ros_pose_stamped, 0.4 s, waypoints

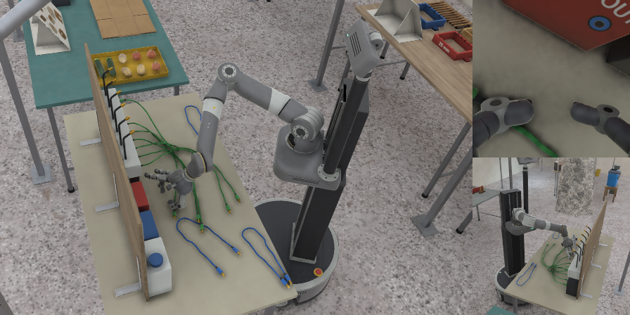R 595 289 822, 53 11 -84, 70 -61 36, 38, tips 0 -30 157, 30 122 159, 0 30 160, -30 125 157. Base. Camera 231 1498 2454, 5 -68 -73, -98 -17 9
pose: {position: {x: 0.5951, y: 0.2886, z: 0.8216}, orientation: {x: 0.856, y: 0.434, z: 0.270, w: 0.074}}
gripper: {position: 0.0376}
thumb: {thumb_x: 0.0000, thumb_y: -0.0304, thumb_z: 0.1567}
index: {index_x: 0.0303, index_y: 0.1222, index_z: 0.1593}
middle: {middle_x: 0.0000, middle_y: 0.0304, middle_z: 0.1600}
ring: {ring_x: -0.0303, ring_y: 0.1246, ring_z: 0.1570}
base: {forward: 0.0000, left: 0.0000, turn_left: 0.000}

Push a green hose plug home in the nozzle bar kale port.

pose: {position: {x: 0.5694, y: 0.2615, z: 0.8152}, orientation: {x: 0.855, y: 0.434, z: 0.271, w: 0.082}}
gripper: {position: 0.0409}
thumb: {thumb_x: 0.0000, thumb_y: -0.0339, thumb_z: 0.1582}
index: {index_x: 0.0303, index_y: 0.1255, index_z: 0.1561}
middle: {middle_x: 0.0000, middle_y: 0.0307, middle_z: 0.1599}
ring: {ring_x: -0.0303, ring_y: 0.1245, ring_z: 0.1571}
base: {forward: 0.0002, left: 0.0000, turn_left: 0.000}
